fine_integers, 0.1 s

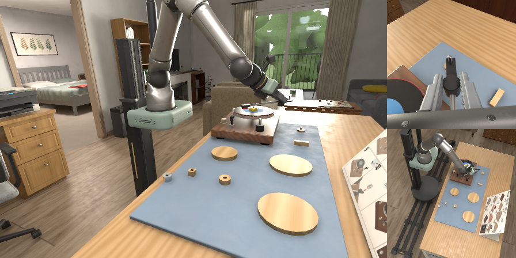R 623 -22 168, 59 57 -57, 70 -72 0, 23. Base. Camera 668 -895 343, -42 84 -33, 90 43 -4
62334,-2198,16825,-23231,-9397,-12225,2297,0,0,0

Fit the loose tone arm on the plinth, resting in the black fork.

61083,-3611,17132,-24408,-7681,-12706,6,2,3,0
